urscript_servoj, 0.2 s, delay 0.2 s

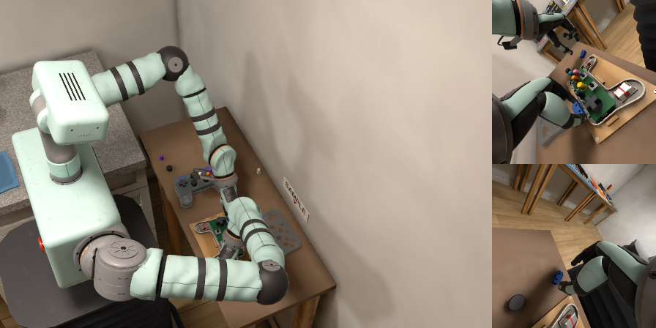R joints 75 44 -94 105 138 -110 -99, 309 -171 53, -1 1 -100, -88 -48 0, 24, tips 13 14 104, 13 65 105, 5 37 62. L joints 100 28 -129 96 12 9 73, 400 0 41, 0 0 -100, 1 100 0, 13, tips 13 -22 104, 12 -57 105, 5 -37 53. Torso joints 327. Base. Camera 4 -836 1452, 29 55 -78, 90 -43 3
servoj([1.3057, 0.7665, -1.6438, 1.8307, 2.4114, -1.9238, -1.7316]) # right
rq_move(180) # right
set_thumb([0.013, 0.014, 0.104]) # right
set_index([0.013, 0.065, 0.105]) # right
set_middle([0.005, 0.037, 0.062]) # right
servoj([1.7526, 0.4960, -2.2443, 1.6699, 0.2136, 0.1523, 1.2679]) # left
rq_move(214) # left
set_thumb([0.013, -0.022, 0.104]) # left
set_index([0.012, -0.057, 0.105]) # left
set_middle([0.005, -0.037, 0.053]) # left
set_torso([0.327])
set_base([0.000, 0.000, 0.0000])

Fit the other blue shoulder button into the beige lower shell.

servoj([1.2849, 0.7420, -1.6550, 1.8266, 2.3611, -1.9400, -1.7587]) # right
rq_move(181) # right
set_index([0.013, 0.064, 0.105]) # right
servoj([1.7524, 0.4974, -2.2438, 1.6712, 0.2137, 0.1510, 1.2678]) # left
rq_move(255) # left
set_thumb([0.014, -0.033, 0.101]) # left
set_index([0.014, -0.048, 0.103]) # left
set_base([0.000, 0.000, 0.0001])
